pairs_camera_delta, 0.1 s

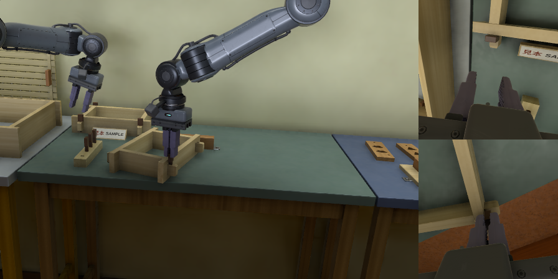R -102 32 1164, -6 95 32, 94 16 -30, 8. L -426 -111 1428, -33 88 33, 93 36 -2, 34. Base. Camera 484, 6 -95 -31

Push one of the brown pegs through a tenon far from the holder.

R: position x=+0 y=+12 z=+4 grip=-7 | L: position x=+0 y=+0 z=+0 | base forward=+0 left=+0 turn_left=+0.0
